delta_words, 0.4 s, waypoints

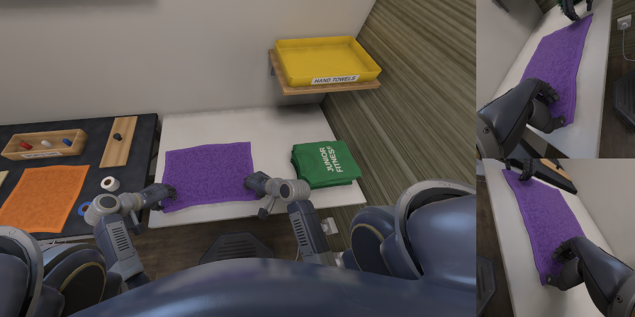R 63 674 231, -1 100 2, -75 -2 66, 35, tips 15 22 125, 21 72 126, 4 72 125, -12 72 122, -28 74 110. L -285 687 190, 2 100 1, -67 2 -75, 36, tips 15 -21 124, 21 -72 125, 4 -73 125, -13 -72 121, -27 -74 109. Base. Head -6 60. Camera 1511, 0 87 50, 100 0 0

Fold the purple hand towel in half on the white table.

R up 16 close 1t500500500i500500500m500500500r500500500l500500500 L left 1 up 29t500500500i500500500m500500500r500500500l500500500 B500500500
